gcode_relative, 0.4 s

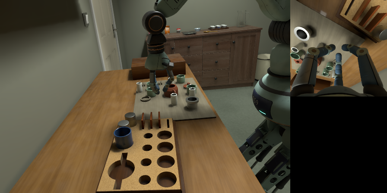R 487 51 131, -1 -3 -100, 100 -7 -1, 20, tips 0 -18 147, 15 9 147, -15 9 146. Base. Camera 520 782 437, 3 -91 -41, -99 1 -11

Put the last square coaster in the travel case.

G91 G1 X-15.9 Y-90.6 Z2.4 A0.8 B-0.6 C0.9 S21.2
